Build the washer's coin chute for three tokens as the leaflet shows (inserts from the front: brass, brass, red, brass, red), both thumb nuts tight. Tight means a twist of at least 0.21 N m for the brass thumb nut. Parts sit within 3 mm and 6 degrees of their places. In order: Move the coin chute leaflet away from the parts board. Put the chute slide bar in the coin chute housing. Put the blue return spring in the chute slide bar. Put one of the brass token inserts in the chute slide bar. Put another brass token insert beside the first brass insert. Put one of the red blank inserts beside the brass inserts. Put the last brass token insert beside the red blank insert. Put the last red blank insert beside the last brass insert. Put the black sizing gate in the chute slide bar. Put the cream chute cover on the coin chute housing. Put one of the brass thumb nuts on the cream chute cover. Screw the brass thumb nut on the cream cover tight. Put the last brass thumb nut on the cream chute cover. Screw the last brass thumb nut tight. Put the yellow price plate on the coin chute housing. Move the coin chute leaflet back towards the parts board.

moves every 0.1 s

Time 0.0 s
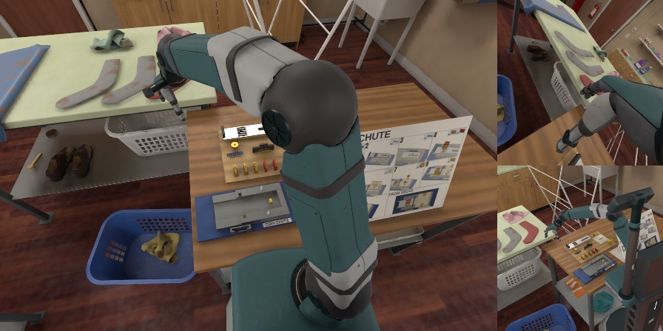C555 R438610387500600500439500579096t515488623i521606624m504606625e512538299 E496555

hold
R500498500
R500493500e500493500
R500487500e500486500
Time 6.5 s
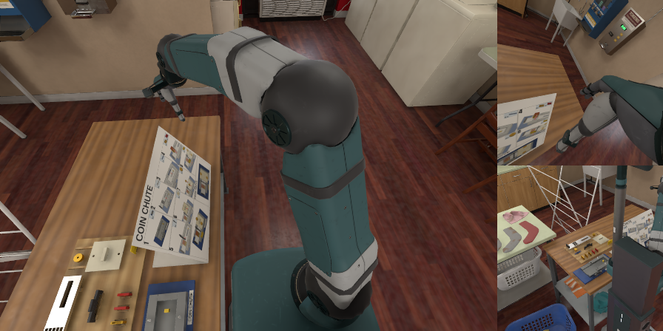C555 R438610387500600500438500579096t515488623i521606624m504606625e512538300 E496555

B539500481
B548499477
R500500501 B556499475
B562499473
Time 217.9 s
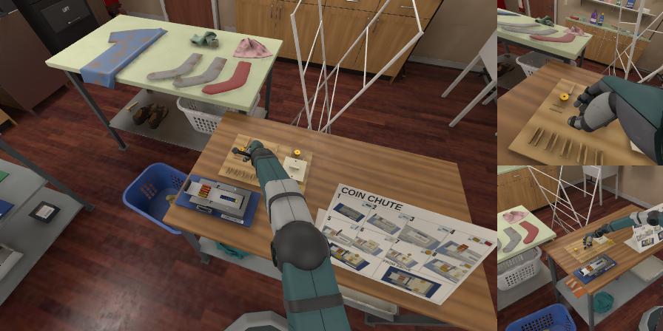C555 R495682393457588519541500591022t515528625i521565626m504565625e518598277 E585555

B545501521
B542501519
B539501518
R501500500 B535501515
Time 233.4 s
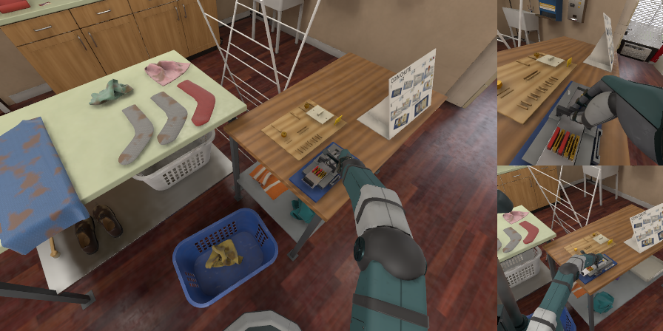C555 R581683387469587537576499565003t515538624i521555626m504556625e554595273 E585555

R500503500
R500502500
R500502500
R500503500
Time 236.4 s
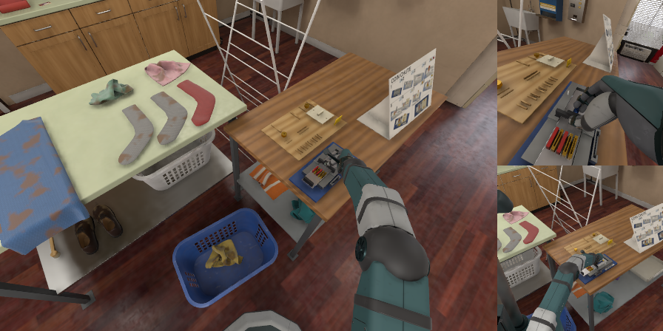C555 R582681385470588536576499565018t515530625i521563626m504563625e555594273 E585555

R509484469496496494500t500499500i500501500m500501500
R513491457494494492500
R515497450493494491500
R515500447492493491500
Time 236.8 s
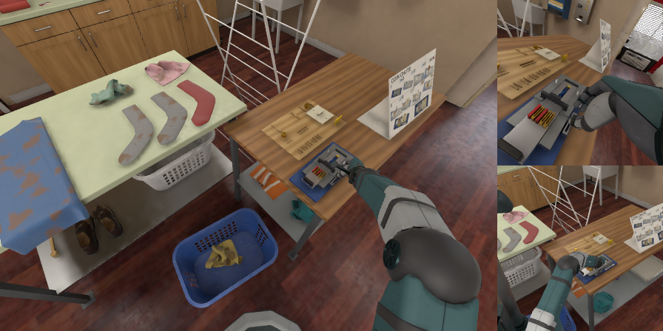C555 R587678367478594527570496571020t515529625i521564626m504564625e556578266 E585555

R516500446492493491500i500501500m500501500
R516500446492493492500
R516500447491494492500t500499500i500501500
R516500446491494493500
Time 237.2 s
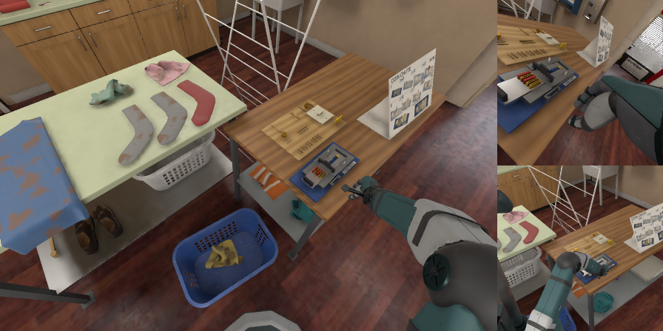C555 R594678344487598515563496578022t515529625i521565626m504565625e559566258 E585555

R516500447491494493500i500501500m500501500
R517500446491494493500
R515500452492494494500t501499500
R512500462494496495500
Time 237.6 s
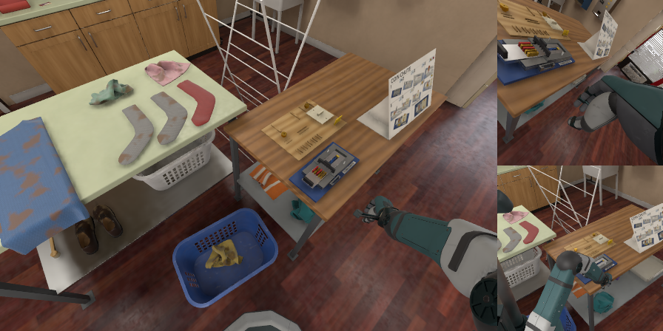C555 R600678324496600504556499583023t515528625i521566626m504566625e561557250 E585555

R509500475496497497500
R505500488
R502500496
R501500499499500500500
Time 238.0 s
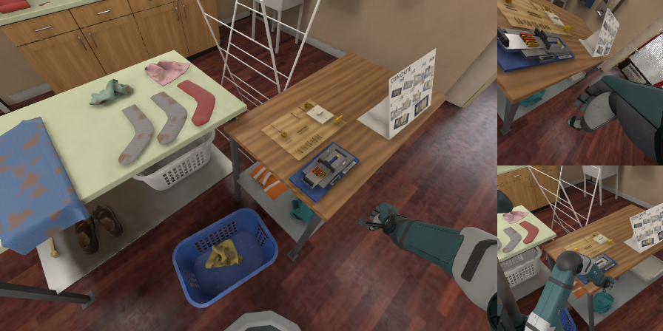C555 R601678319498600501555500584024t515527625i521566626m504566625e562555247 E585555

hold
hold
B501500501
B504500503
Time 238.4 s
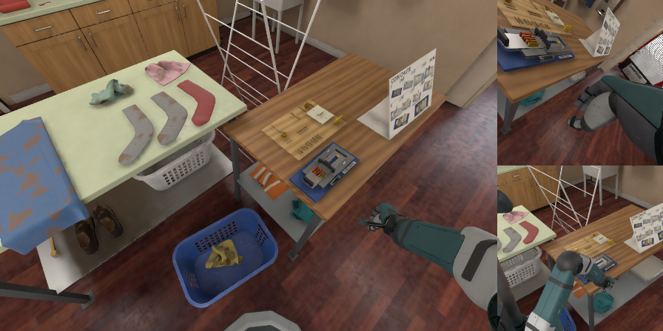C555 R602678319498600501555501584024t515527625i521566626m504566625e563555247 E585555

B509500507
B514500511
B519500514
B524500517
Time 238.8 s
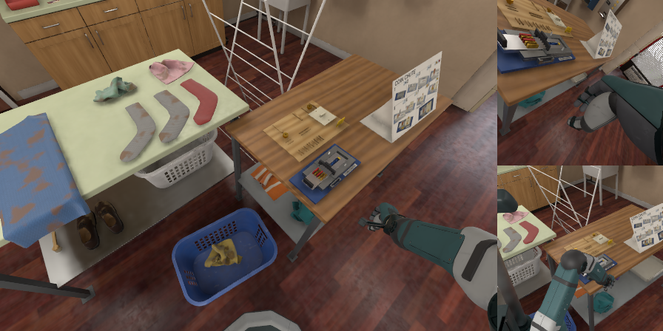C555 R602678319498600501555501584024t515527625i521566626m504566625e562555247 E585555

B528501521
R500500500 B533501525
B537501527
B542501530
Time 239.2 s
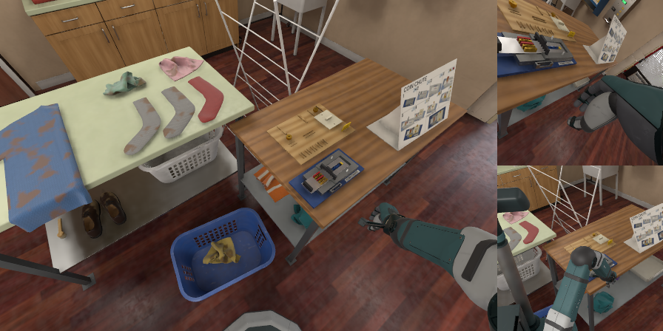C555 R602678319498600501555501584024t515527625i521566626m504566625e561555246 E585555

B546501534
B550502537
R500501501 B553502540
B557502542
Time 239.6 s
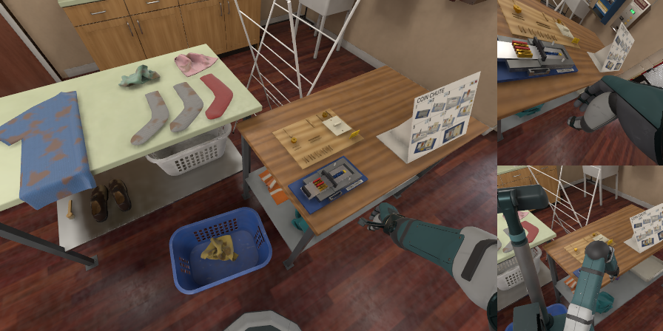C555 R602678319498600501555501584024t515527625i521566626m504566625e560555246 E585555

R499500500500500500500 B561502544
B563503548
B566503550
B568503550
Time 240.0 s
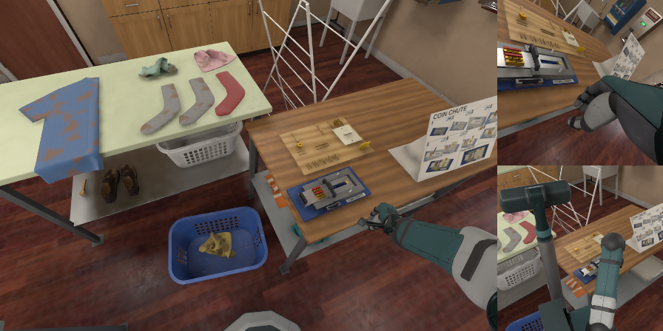C555 R601678319498600501555500584024t515527625i521566626m504566625e563555247 E585555

B571503552
B573504554
B575504556
R500500501 B576504556
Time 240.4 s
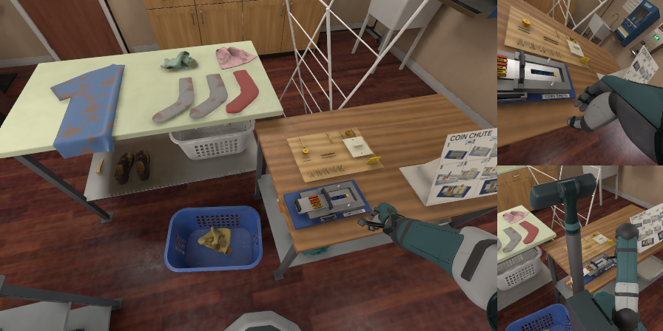C555 R601678319498600501555501584024t515527625i521566626m504566625e559555246 E585555

B577504557
B578505558
B578505558
B579505557
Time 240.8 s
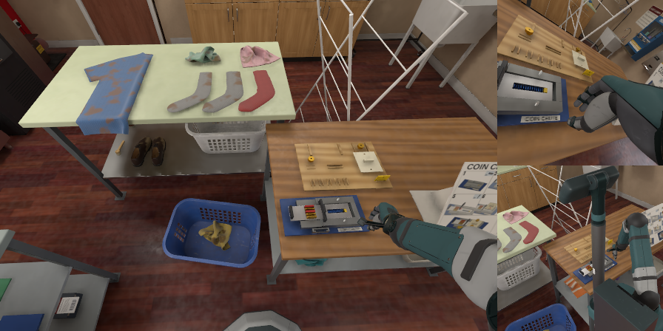C555 R601678319498600501555501584024t515527625i521566626m504566625e559555246 E585555

B579504556
B578504556
B577504557
B576505557
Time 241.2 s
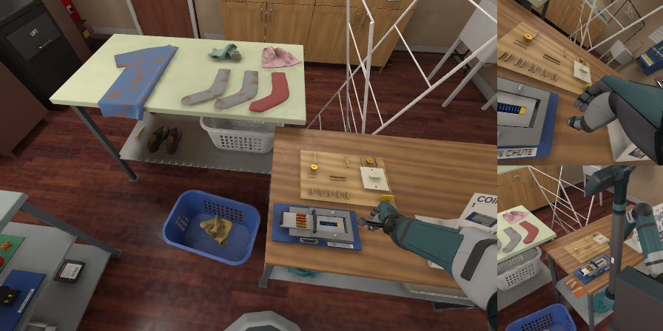C555 R601678319498600501555501584024t515527625i521566626m504566625e560555246 E585555

B574504555
B572504552
B571504551
B569504551
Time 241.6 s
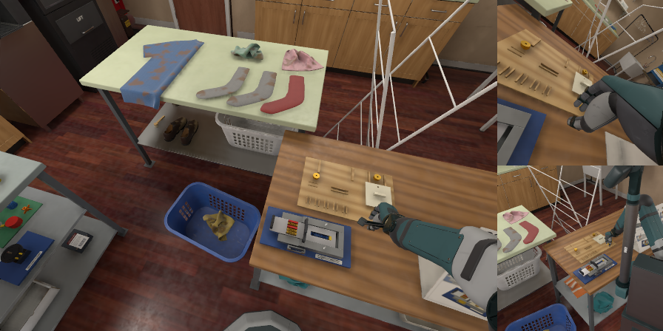C555 R601678319498600501555501584024t515527625i521566626m504566625e560555246 E585555

B567504548
B564503546
B561503543
B557503541
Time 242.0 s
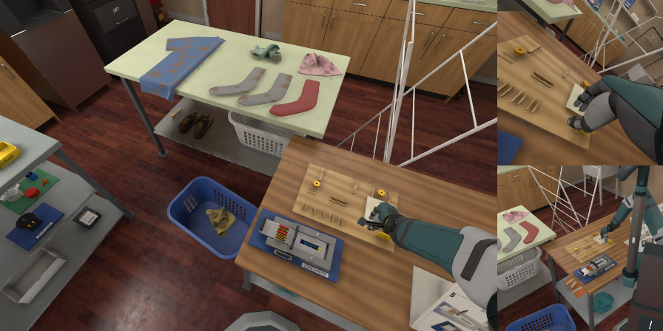C555 R601678319498600501555501584024t515527625i521566626m504566625e560555246 E585555

B553503538
R500500500 B549502534
B546502531
B542502528
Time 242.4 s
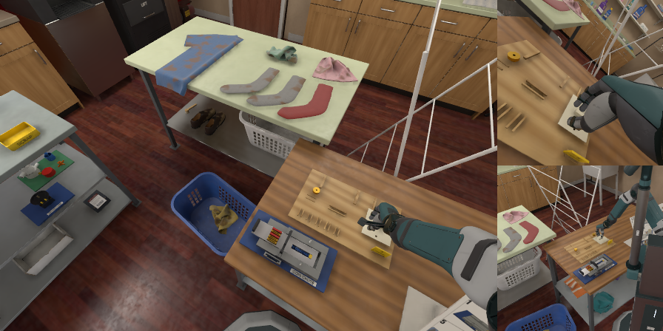C555 R601679319498600501555501584024t515527625i521566626m504566625e561555246 E585555

B538501525
B533501520
R500499499 B529501518
B524501514
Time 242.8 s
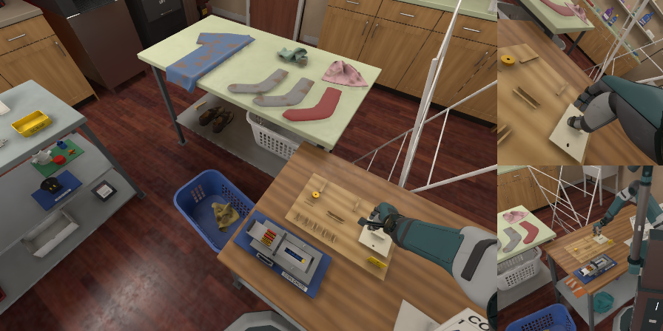C555 R601678319498600501555501584024t515527625i521566626m504566625e561555247 E585555

R500500499 B519500510
B514500507
B509500506
B505500504
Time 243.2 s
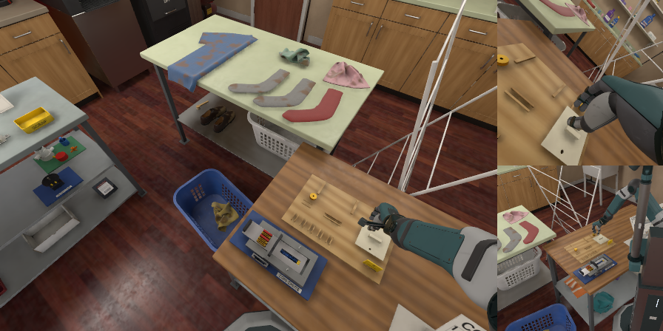C555 R601679319498600501555501584024t515527625i521566626m504566625e562555247 E585555

hold
hold
R509500492500502499500 B500500500
R517502484500503499500
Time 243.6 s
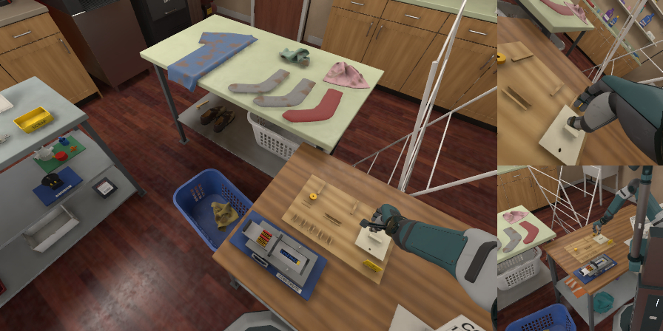C555 R603679318498600501555500583024t515527625i521566626m504566625e563555246 E585555

R521514481499504499500
R518527484499503499500
R512533491
R505530496
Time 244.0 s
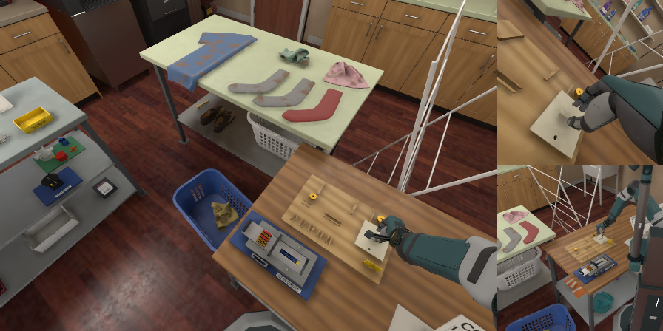C555 R610689311499600500559501581024t515527625i521566626m504566625e569560248 E585555

R501523498
R500517499
R501510500
hold
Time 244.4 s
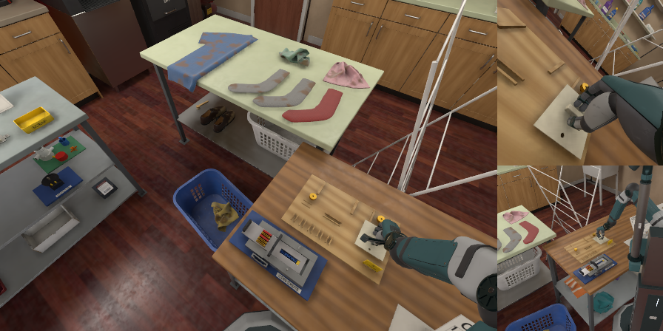C555 R610696311499600500559501581024t515527625i521566626m504566625e571566251 E585555

hold
hold
Rt500507500i500494500m500495500
hold
Rt500506500i500494500m500495500
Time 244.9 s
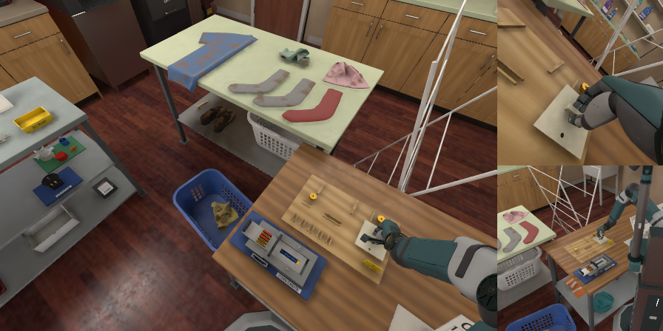C555 R610695311500600500559500581014t515533625i521561626m504562625e571566251 E585555

Rt500506500i500493500m500495500
Rt500506500i500494500m500495500
Rt500501499i500498499m500495500
Rt500504499i500496499m500499500
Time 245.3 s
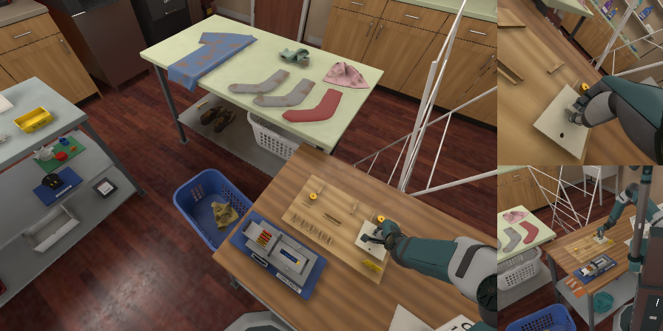C555 R610695311500600500559500581009t515534625i521558626m504558626e571566251 E585555

Rt501513496i500490497m501497498
Rt502522492i499485495m501495497
Rt502527489i498482492m501492496
Ri498482492
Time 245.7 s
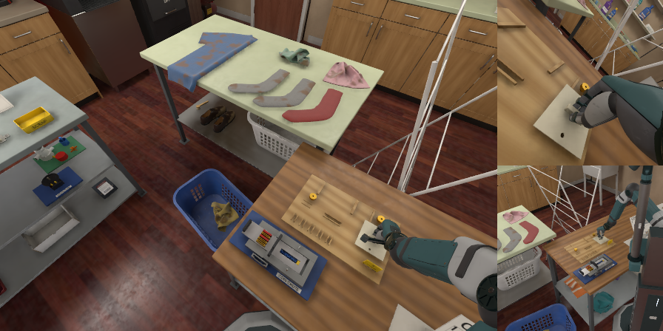C555 R610695311500600500559500581007t515536625i520557626m504558625e571566251 E585555

hold
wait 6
R500495500
R500488500
R500477500
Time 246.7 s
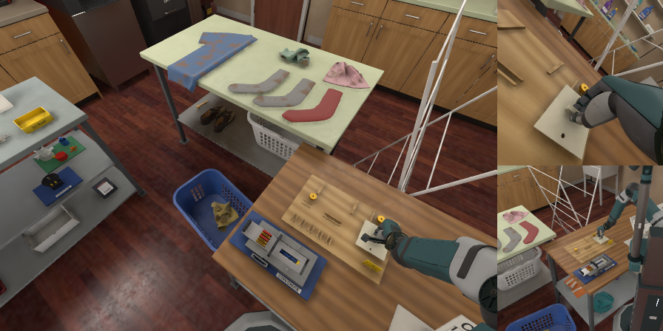C555 R610694311500600500559500581007t515536625i520557626m504558625e570564250 E585555

R500467499
R492462498500499500500
R478465497500497500500
R464475496500495500500
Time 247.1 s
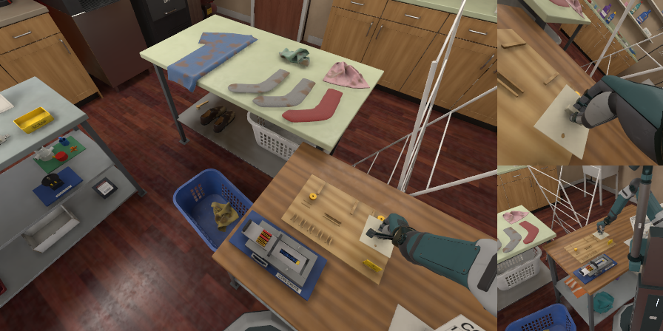C555 R608681311500600500558500581007t515536625i520557626m504558625e565554244 E585555

R453488495500493500500t504525490
R447497494500491501500
R445499494500491501500
R445499494500490501500
